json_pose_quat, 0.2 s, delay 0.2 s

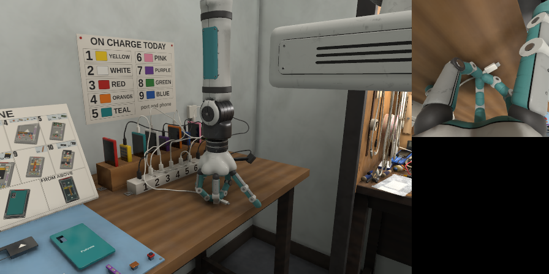R 424 10 1, 0 0 -100, 0 100 0, 1, tips 0 -7 134, 110 -36 132, 5 7 133, -7 7 134, -108 -35 134. Base. Camera -31 560 354, 65 -72 -23, -74 -67 -1
{"arm": {"position": [0.424, 0.010, 0.001], "rotation": [0.001, -0.001, -1.000, 0.001], "gripper": 0.001, "thumb": [0.000, -0.007, 0.134], "index": [0.110, -0.036, 0.132], "middle": [0.005, 0.007, 0.133], "ring": [-0.007, 0.007, 0.134], "little": [-0.108, -0.035, 0.134]}, "base": [0.000, 0.000, 0.000]}

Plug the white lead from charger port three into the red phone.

{"arm": {"position": [0.424, 0.009, 0.047], "rotation": [0.001, -0.002, -1.000, 0.001], "gripper": 0.000, "thumb": [0.000, -0.002, 0.130], "index": [0.109, -0.036, 0.133], "middle": [0.002, 0.002, 0.130], "ring": [-0.002, 0.004, 0.130], "little": [-0.109, -0.036, 0.133]}}
